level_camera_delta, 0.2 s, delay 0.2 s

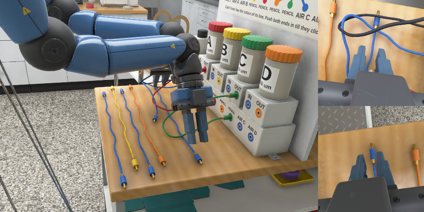R 111 361 541, 17 85 -50, -95 0 -32, 21. L 18 353 879, -11 85 52, 97 -1 23, 21. Base. Camera 415, 2 46 89, 100 -5 0

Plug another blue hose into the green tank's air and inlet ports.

R499502500500503500500 L500509500500495500500 B500500500
